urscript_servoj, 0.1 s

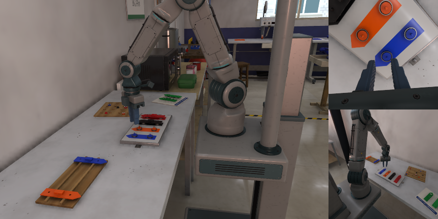R joints -30 19 -29 127 14 37 -56, 440 26 85, 0 -1 -100, -73 68 -1, 26. Torso joints 486. Base. Camera 127 945 499, 18 -92 -36, -98 -18 -3
servoj([-0.5206, 0.3260, -0.5078, 2.2244, 0.2472, 0.6440, -0.9807])
rq_move(196)
set_torso([0.486])
set_base([0.000, 0.000, 0.0000])

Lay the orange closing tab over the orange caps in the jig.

servoj([-0.5267, 0.3526, -0.3868, 2.1508, 0.2111, 0.6776, -1.1705])
